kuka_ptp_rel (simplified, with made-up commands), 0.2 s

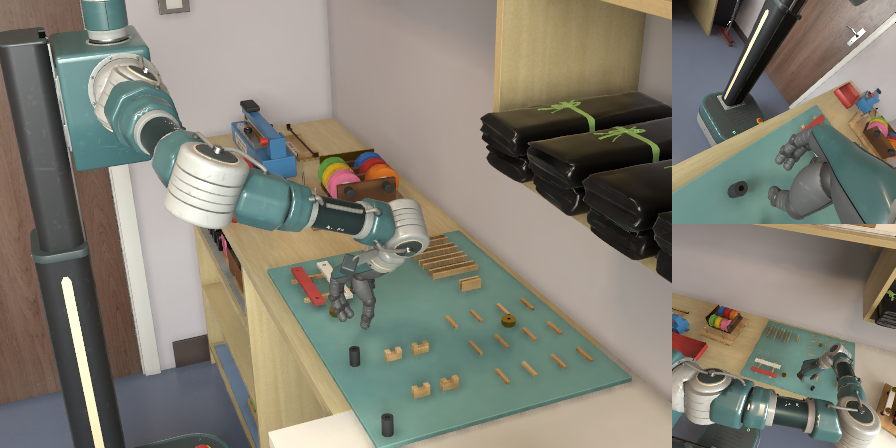R joints 59 83 -83 89 122 -80 -120, 355 -400 75, 3 1 -100, -42 91 0, 28, tips 15 25 124, 23 68 126, 7 68 126, -10 40 66, -21 40 59. Torso joints 710. Base. Camera -57 -1569 833, 28 86 -43, 94 -33 -4

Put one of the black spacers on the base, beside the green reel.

PTP_REL {A1 -1.35, A2 0.64, A3 -0.22, A4 -3.84, A5 0.08, A6 -2.59, A7 -4.58}
